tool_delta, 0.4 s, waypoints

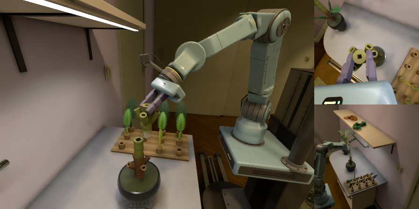R -29 160 380, -66 64 -39, -51 0 86, 27. Base. Camera 1313, 1 38 92, 100 -3 0

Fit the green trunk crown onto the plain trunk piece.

R500527521499500499474 B500500500
